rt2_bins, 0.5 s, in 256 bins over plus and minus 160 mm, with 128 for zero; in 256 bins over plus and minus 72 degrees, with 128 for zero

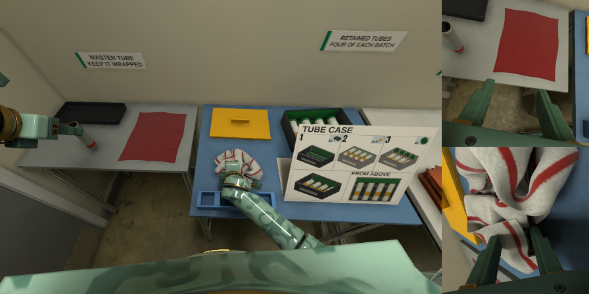R 448 -68 37, 71 -1 -71, -70 4 -71, 38. L 440 367 323, 57 -12 -81, -19 -98 1, 52. Base. Camera 102 -6 679, 58 -5 -81, -8 -100 0

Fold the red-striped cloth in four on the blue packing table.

0 129 128 127 128 128 128 255 128 128 128 128 128 128 134 128 128 128
